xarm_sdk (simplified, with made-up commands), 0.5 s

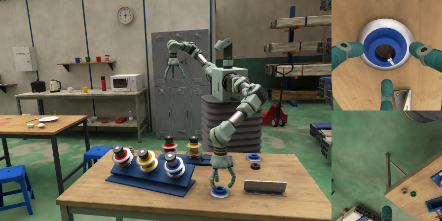R 373 -256 462, 0 0 -100, 0 100 0, 142, tips 0 -82 147, 71 41 147, -71 41 147. L 281 702 48, 0 0 -100, 11 -99 0, 66, tips 0 41 147, 35 -21 146, -36 -21 146. Base. Camera 595 1781 647, -7 -97 -21, -100 8 -5
right.set_servo_cartesian([373.3, -255.6, 462.5, -180.0, 0.0, 179.9])
right.set_gripper_position(850)
right.move_thumb(0.0, -81.8, 146.7)
right.move_index(70.7, 40.8, 146.7)
right.move_middle(-70.7, 40.8, 146.7)
left.set_servo_cartesian([281.3, 701.9, 47.5, 179.9, 0.0, 6.3])
left.set_gripper_position(396)
left.move_thumb(0.0, 41.0, 146.5)
left.move_index(35.2, -21.0, 146.3)
left.move_middle(-35.9, -20.6, 146.5)
base.move(0.0, 0.0, 0.0)

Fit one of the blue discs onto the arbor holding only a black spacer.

right.set_servo_cartesian([373.1, -255.8, 462.5, -180.0, -0.1, 179.9])
left.set_servo_cartesian([281.2, 700.8, 47.1, 180.0, -0.1, 6.3])
left.set_gripper_position(397)
left.move_thumb(0.0, 40.4, 146.5)
left.move_index(35.4, -21.0, 146.3)
left.move_middle(-35.7, -20.6, 146.5)
base.move(-0.1, -0.1, 0.0)
